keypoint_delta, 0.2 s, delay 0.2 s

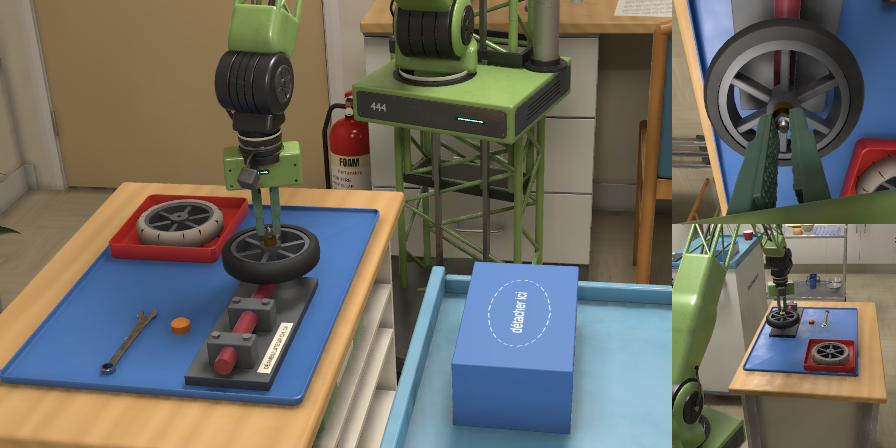R -147 749 1508, 0 100 0, -100 0 -8, 12. Base. Camera 1600, -3 44 90, 100 6 0

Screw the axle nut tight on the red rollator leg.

R500500500491500482509500518
